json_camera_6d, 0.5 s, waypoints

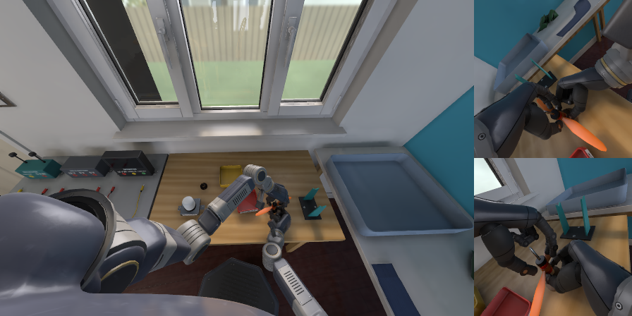R 180 245 761, -24 -30 92, 96 -22 18, 4, tips 15 33 124, 18 59 126, 7 45 63, -10 43 56, -22 42 51. L 177 214 729, 0 63 78, -99 -10 9, 32, tips 15 -23 124, 24 -70 125, 6 -70 125, -10 -41 64, -22 -39 59. Base. Camera 786, 0 -63 -78
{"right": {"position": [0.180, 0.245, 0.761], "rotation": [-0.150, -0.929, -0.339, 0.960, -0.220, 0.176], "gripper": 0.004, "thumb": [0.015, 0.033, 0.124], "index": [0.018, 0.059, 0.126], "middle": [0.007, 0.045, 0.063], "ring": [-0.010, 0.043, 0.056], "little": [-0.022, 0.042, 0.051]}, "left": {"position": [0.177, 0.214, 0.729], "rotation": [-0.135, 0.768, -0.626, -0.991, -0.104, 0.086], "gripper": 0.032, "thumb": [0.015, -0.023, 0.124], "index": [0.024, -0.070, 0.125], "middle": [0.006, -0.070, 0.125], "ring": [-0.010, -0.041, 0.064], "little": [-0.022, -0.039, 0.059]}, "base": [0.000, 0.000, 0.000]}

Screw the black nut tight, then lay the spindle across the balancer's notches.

{"right": {"position": [0.179, 0.243, 0.760], "rotation": [-0.151, -0.928, -0.340, 0.960, -0.220, 0.175], "gripper": 0.000, "thumb": [0.018, 0.055, 0.116], "index": [0.020, 0.035, 0.115], "middle": [0.007, 0.045, 0.063], "ring": [-0.011, 0.043, 0.055], "little": [-0.022, 0.042, 0.051]}, "left": {"position": [0.176, 0.195, 0.715], "rotation": [-0.118, 0.764, -0.634, -0.993, -0.085, 0.083], "gripper": 0.032, "thumb": [0.015, -0.023, 0.124], "index": [0.024, -0.070, 0.125], "middle": [0.006, -0.070, 0.125], "ring": [-0.010, -0.040, 0.066], "little": [-0.021, -0.039, 0.060]}, "base": [0.000, 0.000, 0.000]}
